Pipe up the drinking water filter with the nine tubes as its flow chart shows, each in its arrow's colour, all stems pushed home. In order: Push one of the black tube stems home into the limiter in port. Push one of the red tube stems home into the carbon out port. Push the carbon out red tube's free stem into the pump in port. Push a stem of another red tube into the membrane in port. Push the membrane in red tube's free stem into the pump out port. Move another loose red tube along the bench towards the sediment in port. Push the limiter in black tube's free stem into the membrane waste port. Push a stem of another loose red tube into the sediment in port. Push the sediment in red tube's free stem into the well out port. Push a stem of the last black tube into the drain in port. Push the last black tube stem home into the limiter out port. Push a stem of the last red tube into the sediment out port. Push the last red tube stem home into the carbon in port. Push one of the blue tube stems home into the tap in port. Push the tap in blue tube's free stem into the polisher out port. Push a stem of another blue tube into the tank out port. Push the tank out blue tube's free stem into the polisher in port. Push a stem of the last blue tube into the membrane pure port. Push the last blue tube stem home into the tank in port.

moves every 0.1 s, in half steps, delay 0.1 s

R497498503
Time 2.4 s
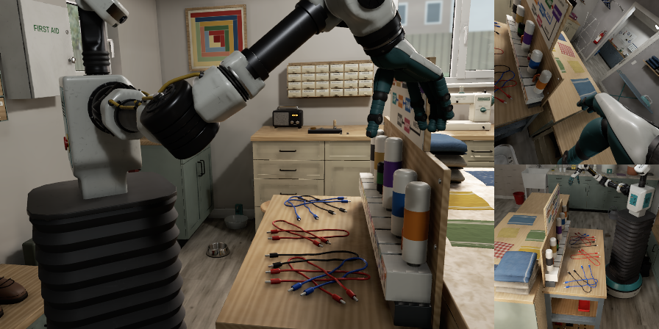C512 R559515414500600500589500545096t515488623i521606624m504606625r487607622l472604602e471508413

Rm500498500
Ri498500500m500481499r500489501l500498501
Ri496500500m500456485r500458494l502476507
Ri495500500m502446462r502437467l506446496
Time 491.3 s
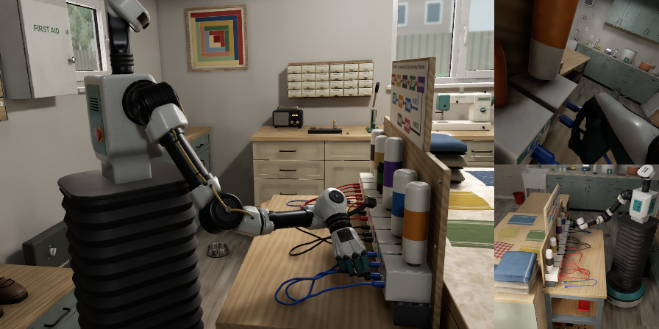C512 R569621486529593478492479402000t518536606i519550608m507545562r489543556l478542550e479580503

R528488501
hold
hold
R510490501
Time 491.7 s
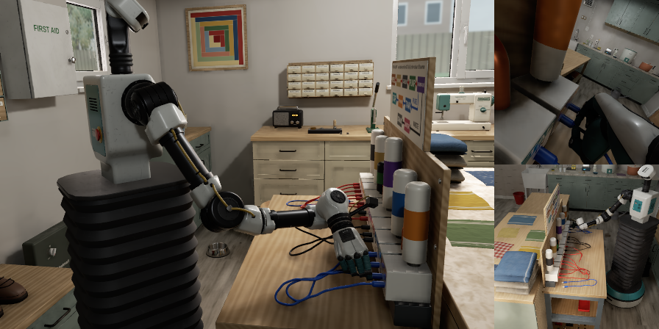C512 R570621485528593478492479402000t518537606i519551608m507545562r489543556l478542550e480579504

R501492498
R498494499
hold
hold
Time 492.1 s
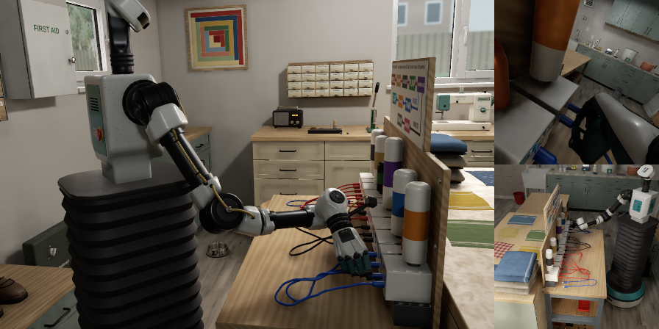C512 R570621485530593478493479402000t518536606i519550608m507545562r489543556l478542550e479579502

hold
Rt503520487i505483484m500500502r500499502l500499501
R500494503t501505496i501500495m500499507r501498506l501498505
Rt500493500i499514499m500500507r500499506l501498508
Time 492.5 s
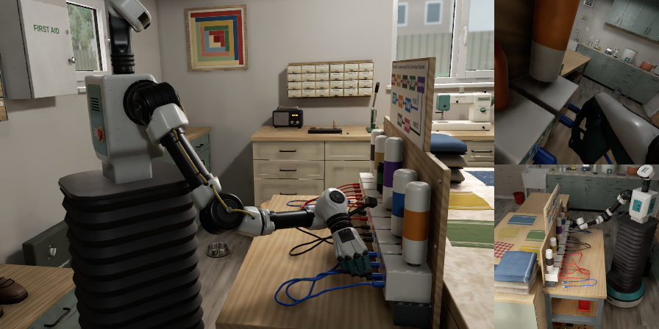C512 R570621485530593478492479402000t518536606i519551608m507545564r490542557l478541551e479579502

Rt499490502i498516500m499499508r500499507
Rt500489503i498514501l500499504
Rt500495500i499505500m500499504r500499503
Rt500499499
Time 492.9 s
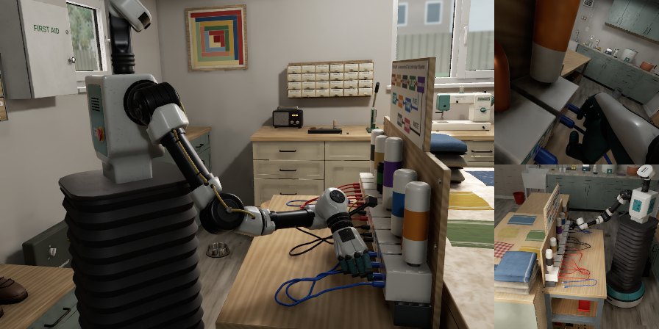C512 R570621485530593478492479402014t517526608i517567608m506543573r490541565l478539559e479579502

Rt500501499i500499500r500500501
R496496502
R496494502
R496486502
R496476502
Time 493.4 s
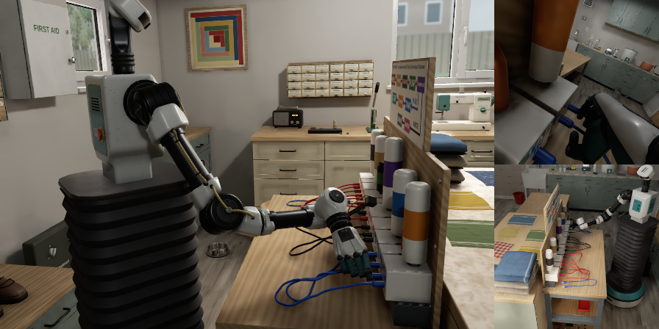C512 R570620485530593478492479402013t518527607i517567607m506543574r490540566l478539559e478580502

R494466500
R492460503
R490460518502496501500
R488464539503490503500
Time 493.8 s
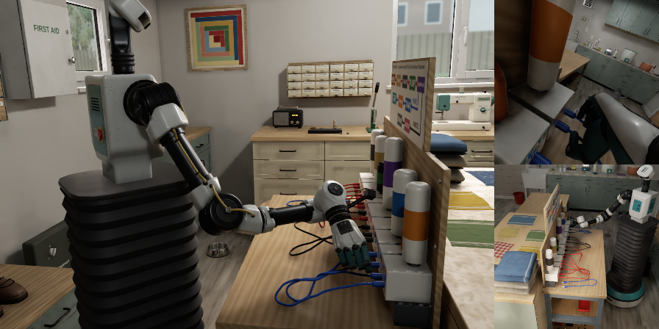C512 R569615486530593478492479402013t518527607i517567607m506543574r490540566l478539559e478579500

R488474569505480507500
R491482597507472511500
R495490620507466514500
R497494626507464514500
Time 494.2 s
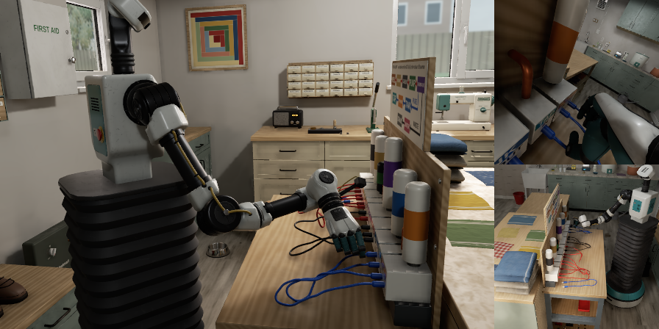C512 R567610500528595486507483402013t518527607i517567607m506543574r490540566l478539559e477581503

R500500621507466514500
R501502606505468512500
R500502587504474511500
R500502568503478508500
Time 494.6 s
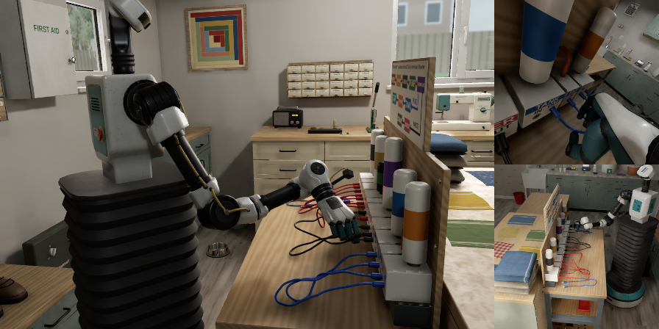C512 R567611522521598494530488405013t518527607i517567607m506543574r490540566l478539559e475584518

R499500541
hold
R499496502500500500500
hold
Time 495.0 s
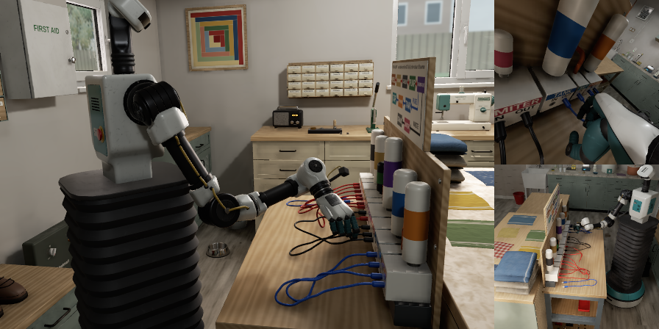C512 R567611529519598497537490408013t518527607i517567607m506543574r490540566l478539559e475584525

R497496500
hold
hold
R497496500
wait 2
R497496500 B502504505
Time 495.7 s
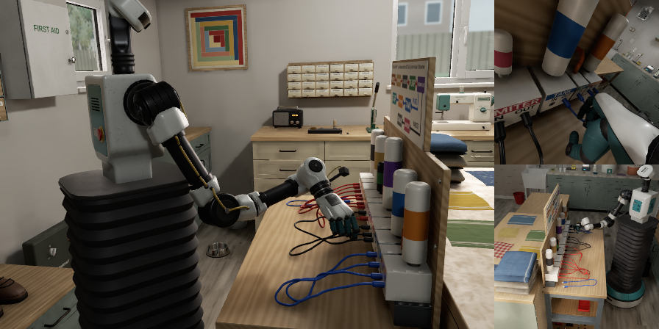C512 R567611529519598497537490408013t518527607i517567607m506543574r490540566l478539559e475584525

B508514518
B517528536
B523540552
B527547560
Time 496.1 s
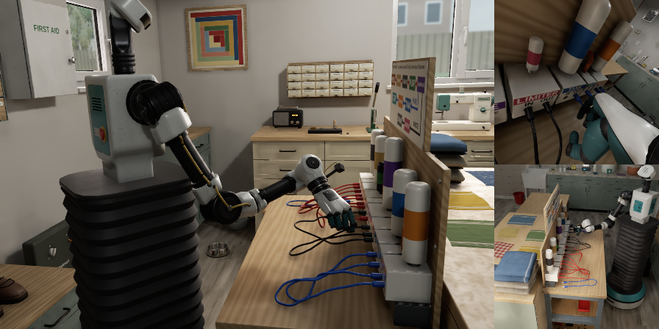C512 R568611546519598499543491410013t518527607i517567607m506543574r490540566l478539559e476584534

B526546558
B521537546
B513523530
B507510515
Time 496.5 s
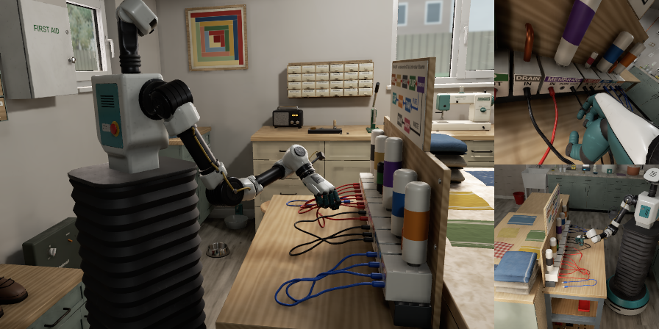C512 R565611594519598500556489418013t518527607i517567607m506543574r490540566l478539559e477584565

B509509515
B518519529
B529532546
B535540556
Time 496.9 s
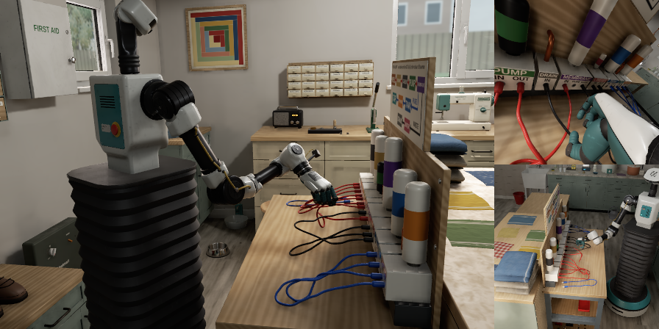C512 R565611606518598504561491421013t518527607i517567607m506543574r490540566l478539559e477584576

B536541557
B531535548
B522524534
B509510515
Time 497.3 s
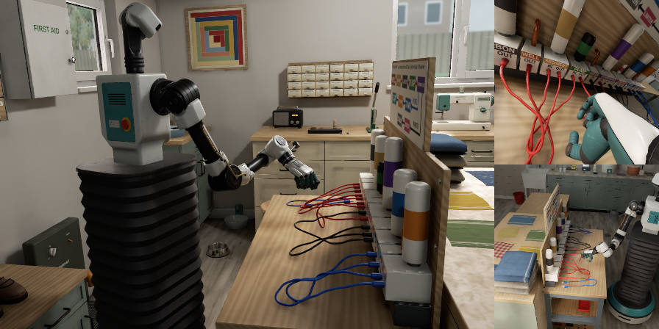C512 R556611656518598504572489432013t518527607i517567607m506543574r490540566l478539559e475584609

hold
hold
hold
hold
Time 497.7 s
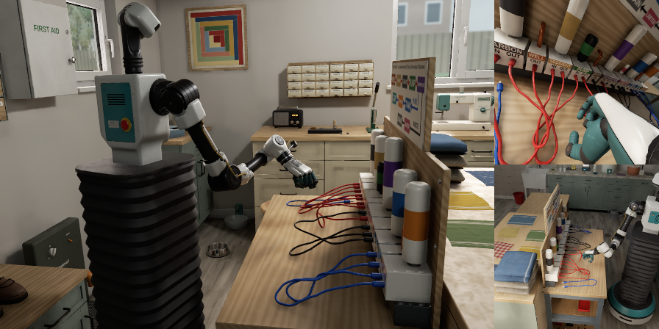C512 R556611655518598506573491432013t518527607i517567607m506543574r490540566l478539559e475584612

hold
R495496506
hold
hold
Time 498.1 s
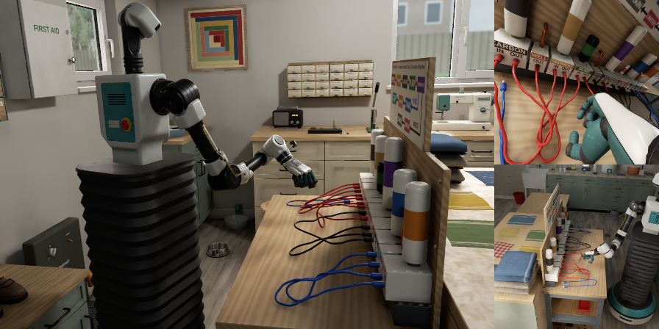C512 R555611658518598505573490433013t518527607i517567607m506543574r490540566l478539559e474584614

hold
hold
hold
R486506525499492504500
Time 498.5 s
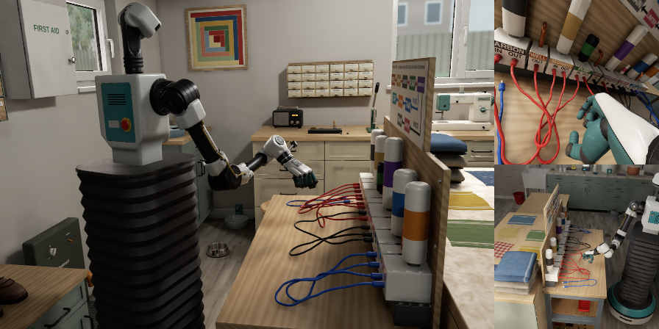C512 R555611657518598505573490433013t518527607i517567607m506543574r490540566l478539559e475584613

R474518552498482506500
R460534584497472510500
R451542600494466513500
R448544611493462515500
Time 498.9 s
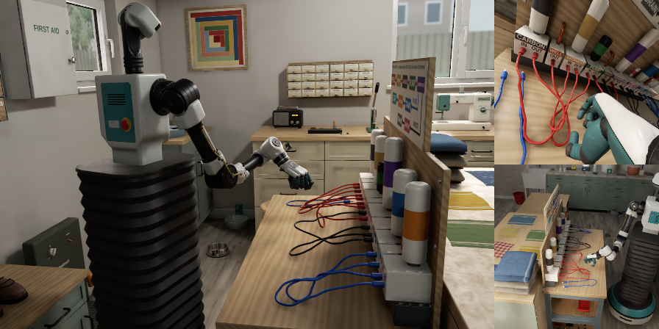C512 R550616668513599505581493442013t518527607i517567607m506543574r490540566l478539559e471584619

R446544609492462512500
R454540597494466510500
R458532583495472509500
R471522562496478507500
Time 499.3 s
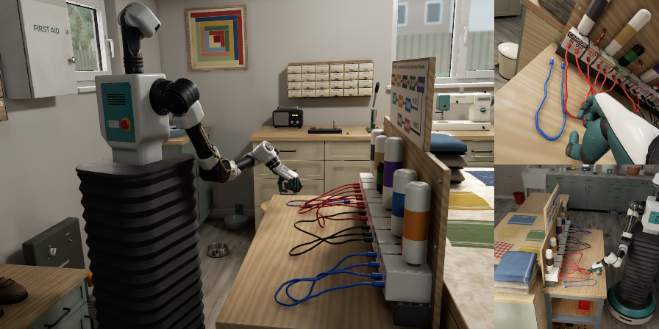C512 R541625688503600502593498463013t518527607i517567607m506543574r490540566l478539559e465581632

R477516546496484505500
R486508525497490503500
hold
hold
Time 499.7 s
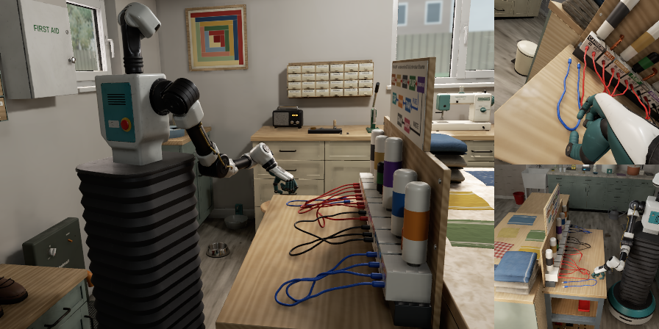C512 R537628696500600499596500473013t518527607i517567607m506543574r490540566l478539559e463578639

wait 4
R498496499
hold
hold
R501514498t500502499i500498499
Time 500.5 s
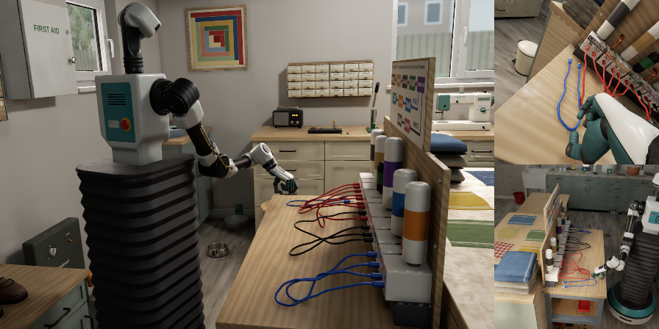C512 R537628696500600500596500473013t518527607i517567607m506543574r490540566l478539559e463578638

R504530498t501510496i502490496m500500498r500500498l501501498
R505544497t500504499i501496499m500500499r500500499l501500500
R504546498501500498500t501511496i502490496m500500498r500500498l500500498
R501542498t500498501i500500501m500500501r500500501l500500501
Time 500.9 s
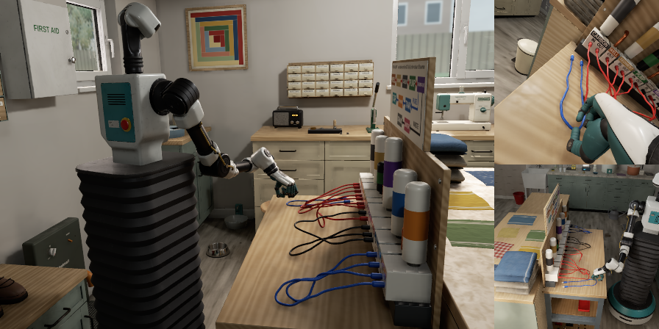C512 R538634695500600500596500473004t518533604i519561605m506543573r490540565l479539559e464577639

R498532499t500496502i499505503
R498516499t499493503r500500502
hold
Ri499502501
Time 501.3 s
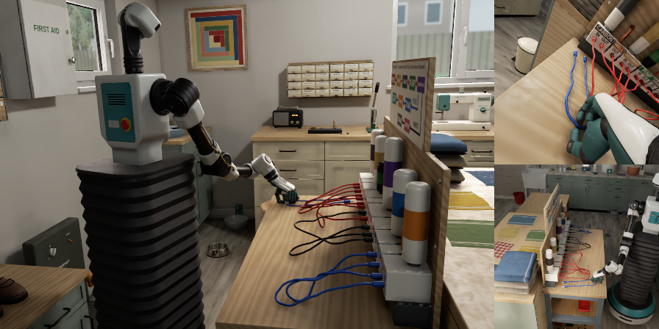C512 R539640695500600500596500473007t518531606i518563607m506543574r490540566l479539559e465577639

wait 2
Rt500504501i500496501
hold
Rt500504500i500496500
Rt500503500i501495500
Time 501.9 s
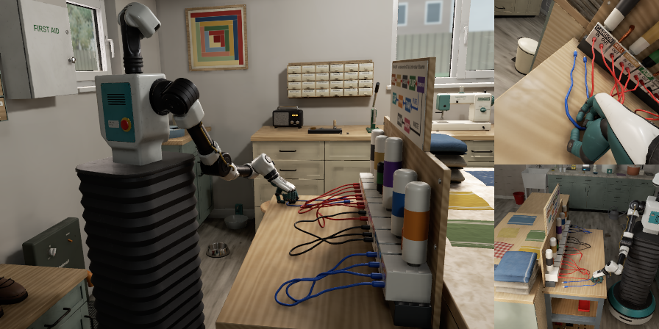C512 R539640695501600500596499473004t518533607i518561608m507543574r490540566l479539559e465577639

hold
Rt500497500i501496501
Ri500496501
Ri500495500
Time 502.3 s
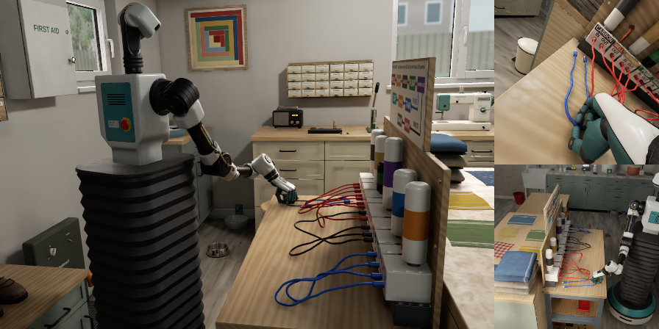C512 R539640695501600500596499473000t518535606i519556608m507543574r490540566l479539559e465577639

R494502500i500495500
Ri501495499
Ri501496499
Rt501506498i501496498r500500499
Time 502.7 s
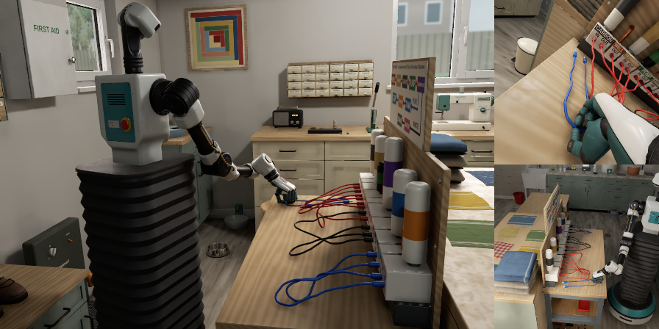C512 R539640695501600500596499473000t517532606i519551607m507543574r490540566l479539559e465577639

Rt502517492i503487491m500500498r500500497l500500498
Rt503526484i505479482m500500497
Rt504528481i506477479m500500497r500500497l501500497
Rm500500497r500500497
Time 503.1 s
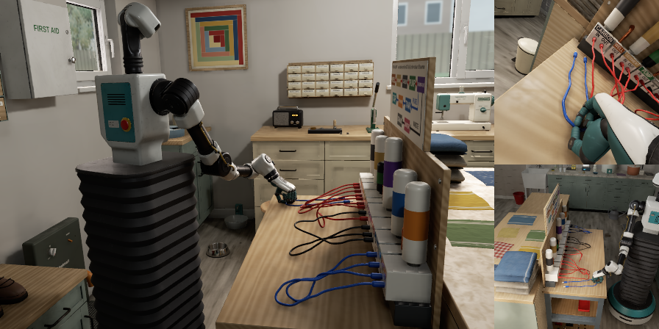C512 R539640695501600500596499473000t518535606i519550607m507543572r490540564l478539558e465577639

Rt504527480i506476478m500500497r500500497l501501498
Rt504527480m500500497r500500497l501501498
Rm500500497r500500497l500500498
Rt504527480m500500497l500500498
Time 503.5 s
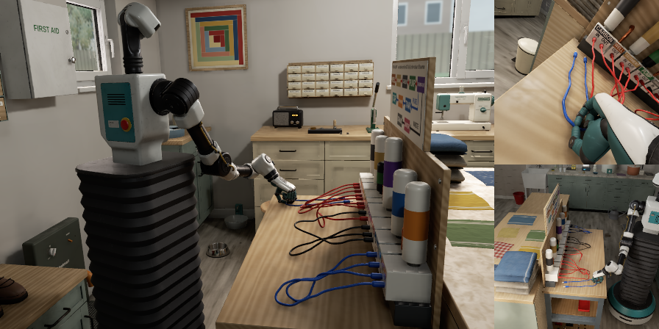C512 R539640695501600500596499473000t518536606i519550607m507543568r490540560l479540555e465577639

Ri506475477m500500497r500501497l500500498
Rm500500497l500501498
R496492499m500501498
R496472499r500501499l500501499
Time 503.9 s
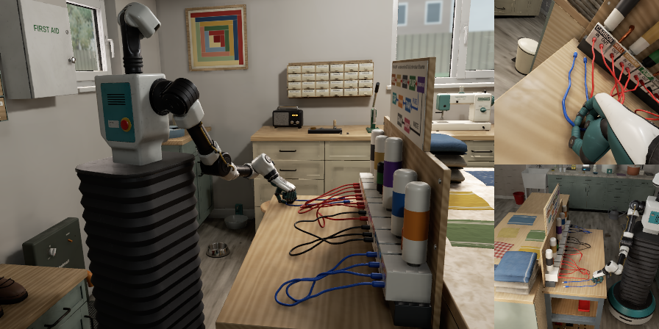C512 R539640695501600500596499473000t518536606i519550608m507543564r490541557l479540552e465577639

R496444502t504528479m500501499l500501499
R498416506i507475476r499502499
R499400507500498500500
R502388510500494500500
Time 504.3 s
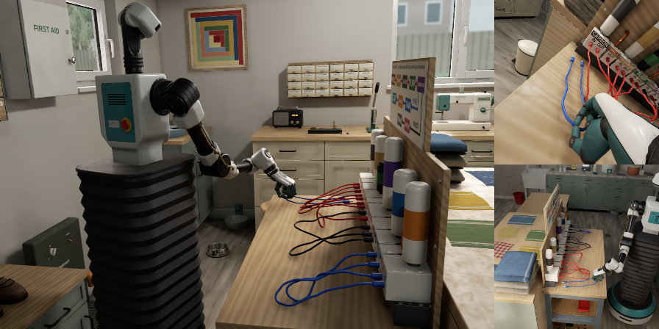C512 R539632696500600500596500473000t517537607i519550608m507545563r490542556l478542551e464578639

R508386512500492500500
R511388515500490500500
R517386517500486500500
R520386517500482500500
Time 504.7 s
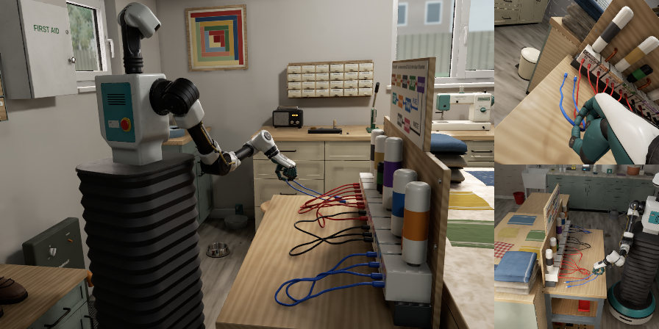C512 R540611698500600501597500477000t517537607i519550608m507545563r490543556l478542551e466576641

R522386514503476500500
R522388508506472500500
R520386501507468498500
R520384496508464499500
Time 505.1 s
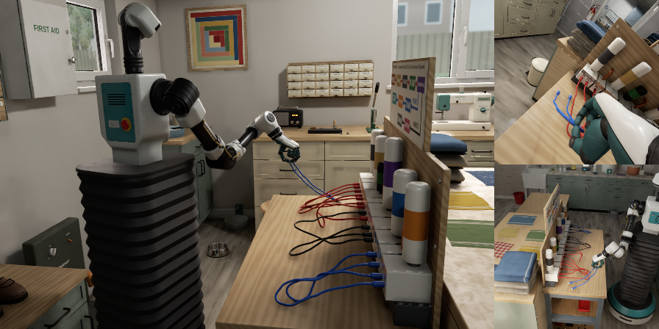C512 R544591701500600502600500492000t517537607i519550608m507545563r490543556l478542551e471571644

R517388486510460501500
R514392475513456503500
R508406462513452503500
R505420454513450503500
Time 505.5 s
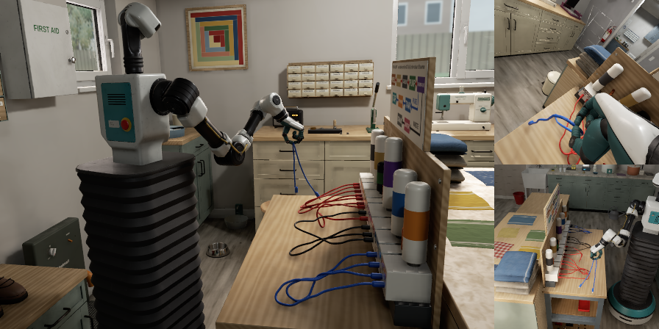C512 R548570699499600508599500517000t517537607i519550608m507545563r490543556l478542551e480568642

R500432448512448505500
R496444444509448505500
R492450441509450505500
R492456441509452505500
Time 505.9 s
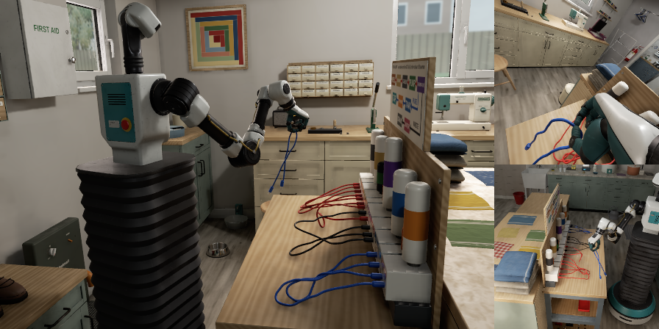C512 R549557690492599514587500549000t517537607i519550608m507545563r490543556l478542551e494566628

R491462443508454506500
R491468445506456508500
R491474453506462508500
R491478461505470507500
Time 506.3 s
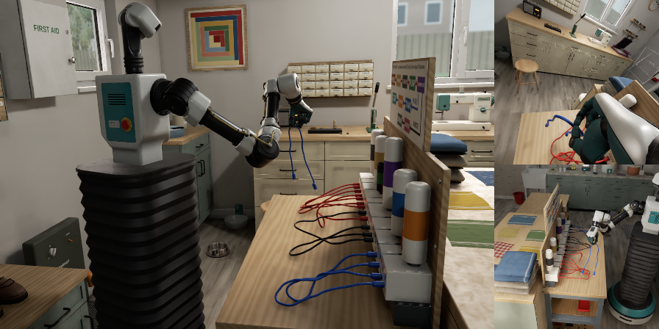C512 R548550679485598515568499573000t517537607i519550608m507545563r490543556l478542551e510558601

R492482469503476505500
R494484476503482505500
R496488483502488504500
hold
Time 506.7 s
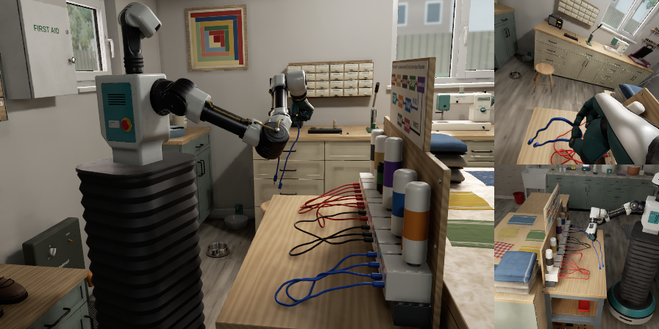C512 R546547672480597514554500584000t517537607i519550608m507545563r490543556l478542551e516545583

R498496499502498501500
hold
hold
hold
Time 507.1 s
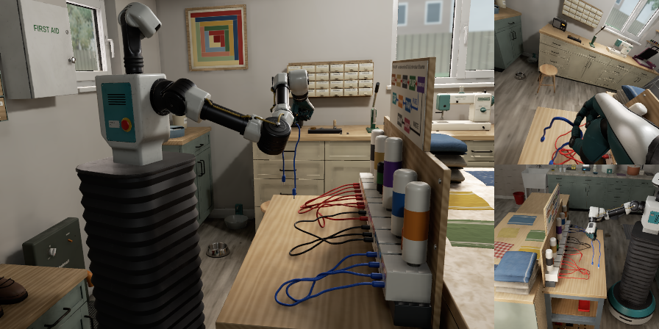C512 R546546670478597514552500586000t517537607i519550608m507545563r490543556l478542551e517542579

hold
hold
hold
hold
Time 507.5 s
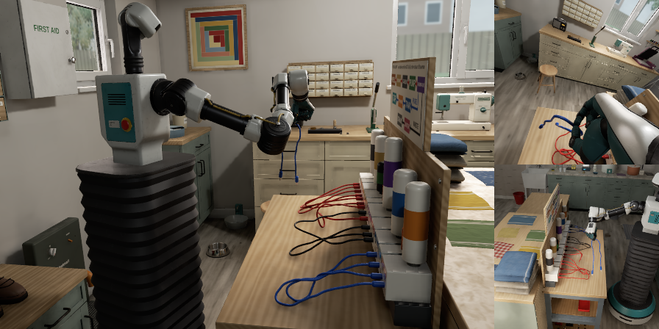C512 R546547671478597514552500586000t517537607i519550608m507545563r490543556l478542551e517542579

hold
hold
hold
hold
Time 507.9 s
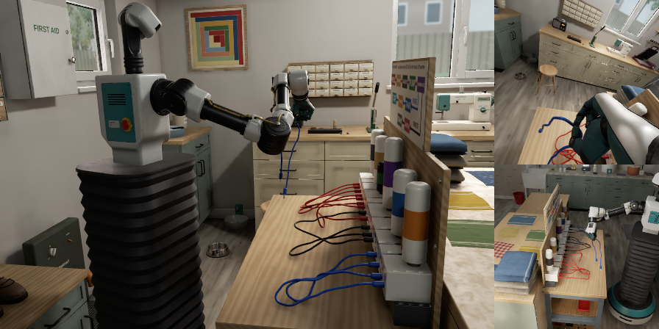C512 R546547671478597514552500586000t517537607i519550608m507545563r490543556l478542551e517542579

R498496506
R495496515500498500500 B498499497
R495496525 B496498494
R491496532500496500500 B493497492
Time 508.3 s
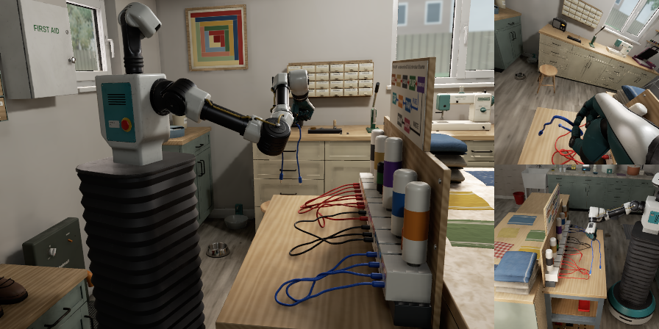C512 R546547671478597514552500586000t517537607i519550608m507545563r490543556l478542551e517544581

R490496539500496500500 B491497490
R488496551500494500500 B489496487
R486496559500494500500 B488495485
R485496566500492500500 B487494483
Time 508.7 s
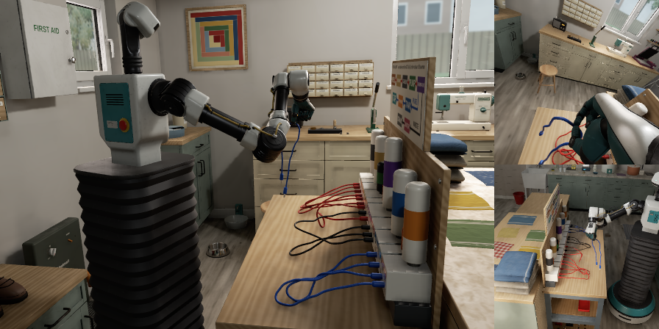C512 R546547671478596514552500586000t517537607i519550608m507545563r490543556l478542551e513552590

R487496571498492499500 B486494482
R485496574500492497500 B486494481
R483496575501492498500 B485494482
R483496575501492498500 B485494481
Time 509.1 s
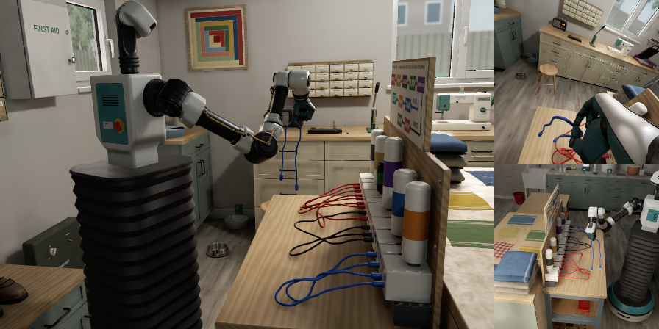C512 R547546670478597513552500586000t517537607i519550608m507545563r490543556l478542551e506556601

R485496574500492500500 B485494482
R484496571498494499500 B486494482
R487496565500494500500 B487495484
R489496559501494498500 B488495485
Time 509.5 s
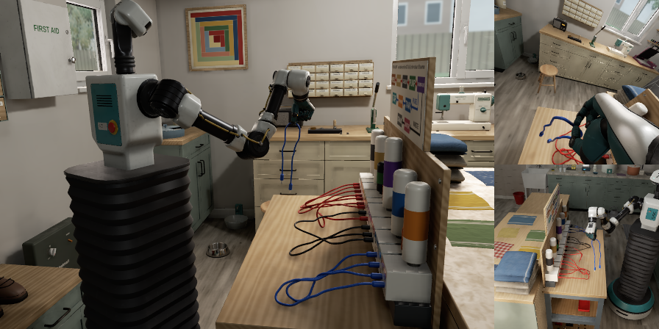C512 R546546670478597513552500586000t517537607i519550608m507545563r490543556l478542551e499554606

R490496552501494498500 B490496487
R489496543 B492497490
R492496530500498500500 B494498492
R492498522500498500500 B496498495
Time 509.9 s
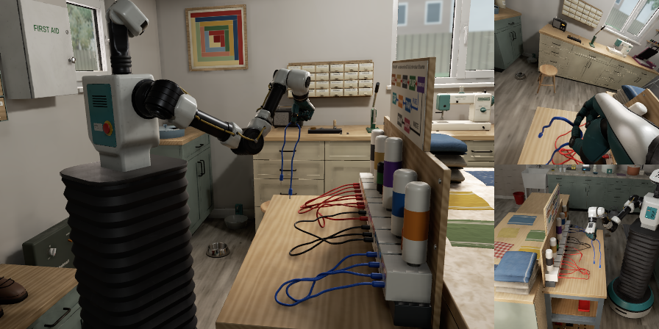C512 R546546670478597514552500586000t517537607i519550608m507545563r490543556l478542551e495550608

R495496512
R496496507 B499499499
R495496515500498500500 B498498497
R491496523 B495497494
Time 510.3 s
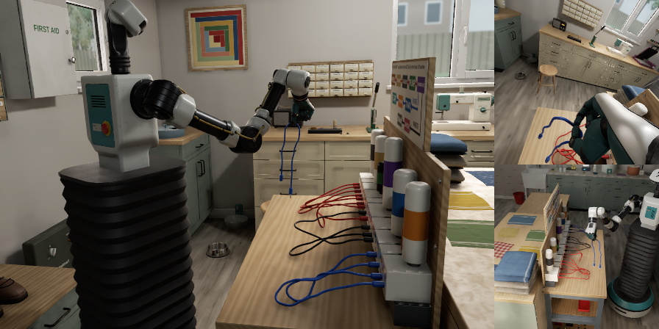C512 R546547671478597514552500586000t517537607i519550608m507545563r490543556l478542551e494549608

R487494534500496500500 B493496491
R484494544501496498500 B491495488
R481494553501494498500 B490493486
R481498563500492500500 B489492484
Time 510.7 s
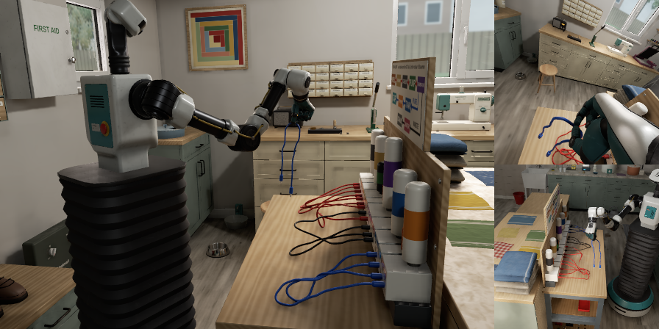C512 R546546671478597514552500585000t517537607i519550608m507545563r490543556l478542551e492547607

R482498571500492500500 B488492483
R480496575500492500500 B487492482
R478496578501492498500 B486492481
R476494577501492498500 B486491481
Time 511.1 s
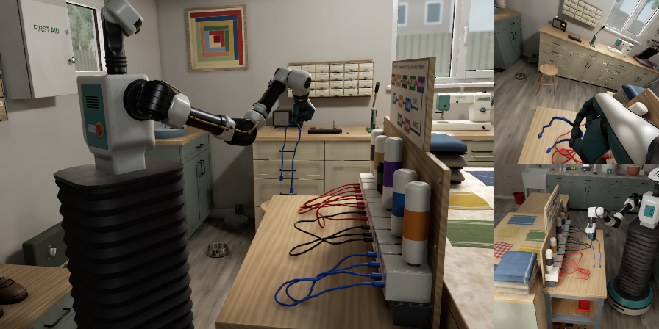C512 R547547671477596513551500586000t517537607i519550608m507545563r490543556l478542551e488541606

R478496576501492498500 B486491481
R479496574500494500500 B487491482
R482498571500494500500 B488492483
R481496565501494498500 B489493485
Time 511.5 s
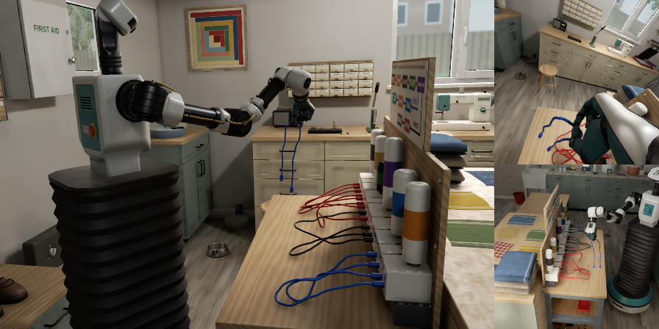C512 R546547670478597514552500586000t517537607i519550608m507545563r490543556l478542551e485532602

R482496558501494498500 B490494486
R484496550501494498500 B491494488
R486494538 B493495491
R491496526500498500500 B495497493
